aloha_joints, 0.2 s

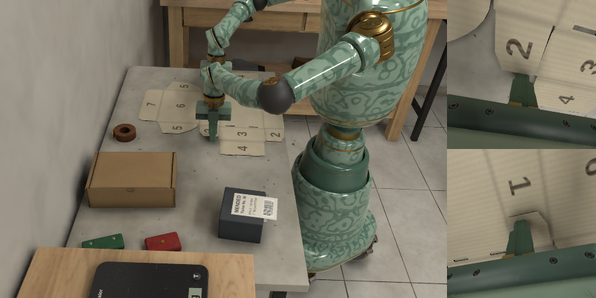R joints 75 23 -89 87 98 -87 1, 487 -60 22, 1 14 -99, 100 -1 1, 0. L joints 78 33 -95 91 100 -100 2, 486 195 14, -1 16 -99, -100 0 1, 0. Torso joints 319. Base. Camera 475 1362 911, -2 -78 -63, -100 -1 5
[1.368, 0.579, -1.662, 1.589, 1.737, -1.747, 0.040, 0.00, 1.311, 0.399, -1.559, 1.521, 1.709, -1.522, 0.015, 0.00, 0.319, 0.000, 0.000, 0.000]

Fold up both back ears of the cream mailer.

[1.372, 0.571, -1.662, 1.586, 1.743, -1.753, 0.047, 0.00, 1.307, 0.398, -1.559, 1.517, 1.707, -1.517, 0.010, 0.00, 0.319, 0.000, 0.000, 0.000]
